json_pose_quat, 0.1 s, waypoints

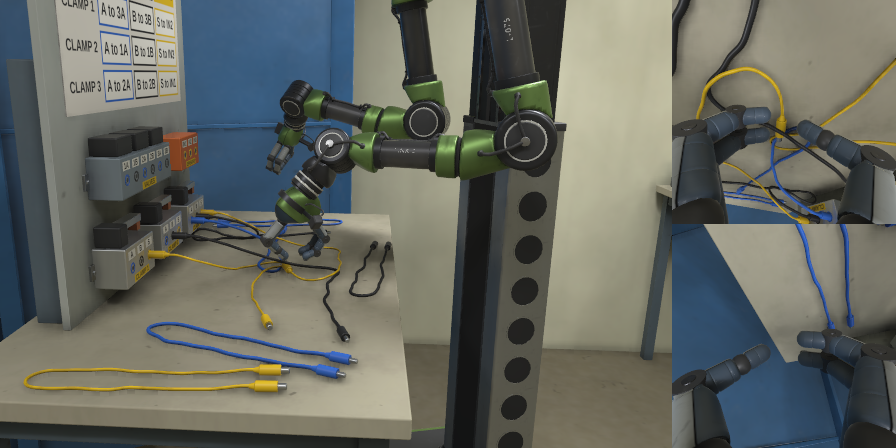R 350 -452 133, 35 -17 -92, 43 90 0, 26, tips 0 -22 129, 12 21 130, -12 21 130. L 369 77 42, 5 -20 -98, 97 25 0, 26, tips 0 22 130, 12 -21 131, -12 -21 131. Base. Camera 513 1214 405, -19 -95 -25, -98 20 1
{"right": {"position": [0.350, -0.452, 0.133], "rotation": [0.194, 0.218, 0.955, -0.043], "gripper": 0.026, "thumb": [0.000, -0.022, 0.129], "index": [0.012, 0.021, 0.130], "middle": [-0.012, 0.021, 0.130]}, "left": {"position": [0.369, 0.077, 0.042], "rotation": [0.081, 0.609, 0.786, -0.062], "gripper": 0.026, "thumb": [0.000, 0.022, 0.130], "index": [0.012, -0.021, 0.131], "middle": [-0.012, -0.021, 0.131]}, "base": [0.000, 0.000, 0.000]}

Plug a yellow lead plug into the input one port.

{"right": {"position": [0.351, -0.452, 0.133], "rotation": [0.194, 0.218, 0.955, -0.041]}, "left": {"position": [0.369, 0.072, 0.034], "rotation": [0.081, 0.605, 0.789, -0.064]}, "base": [0.000, 0.000, -0.001]}
